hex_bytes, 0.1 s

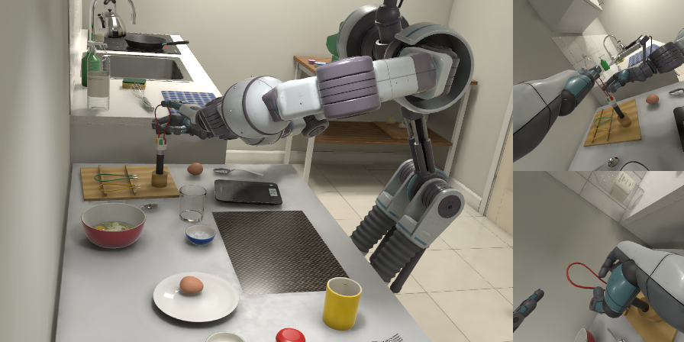R -243 606 1781, -52 1 -86, -85 10 51, 13, tips 24 34 132, 26 80 134, 9 54 89. L -154 580 1635, -29 88 38, 52 48 -71, 35, tips 73 -128 92, 38 -177 119, 6 -190 125. Base. Camera 808, 4 37 93, 99 -11 0

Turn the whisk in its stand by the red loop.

800800800800800800EDB8008008008008008008008027EA800800800800800800B3F800800800800800800800800800800800800
